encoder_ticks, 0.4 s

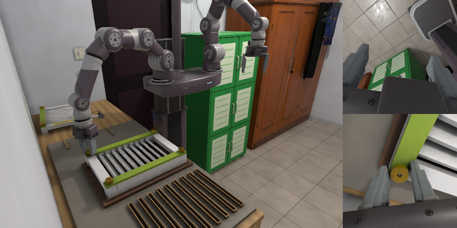R joints 80 47 27 76 0 30 -23, 141 -626 97, 0 0 -100, 84 54 0, 34. L joints 5 -15 30 113 0 52 -50, 327 209 354, 0 0 -100, -71 -70 0, 94. Torso joints 857. Base. Camera 982 -780 592, -75 53 -39, 58 81 -2
2953,2585,2355,2911,2050,2390,1792,34,2103,1876,2393,3336,2051,2636,1476,94,857,0,0,2048

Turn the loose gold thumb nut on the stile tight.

2952,2584,2355,2910,2050,2393,1619,0,2104,1876,2393,3335,2051,2636,1475,94,857,0,0,2048
